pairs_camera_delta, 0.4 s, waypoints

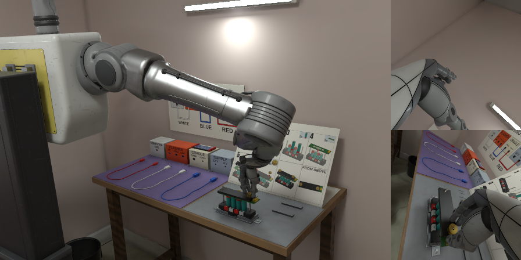R 187 212 1269, 7 96 26, -31 -22 92, 27, tips 15 29 135, 26 72 136, 7 72 135, -11 44 71. L -426 -362 1582, 91 -31 28, 42 56 -72, 104, tips 9 10 133, 25 -112 135, 7 -113 135, -11 -113 131. Base. Camera 662, -6 -96 -27

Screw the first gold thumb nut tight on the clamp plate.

R: position x=+1 y=-3 z=-1 rotation rx=-2.6 ry=-45.0 rz=-12.0 grip=-1 thumb thumb_x=+0 thumb_y=+0 thumb_z=+0 middle middle_x=+0 middle_y=+0 middle_z=+0 ring ring_x=+0 ring_y=+0 ring_z=+0 | L: position x=-1 y=+0 z=-1 rotation rx=+0.1 ry=+0.0 rz=+0.0 | base forward=+0 left=+0 turn_left=+0.0
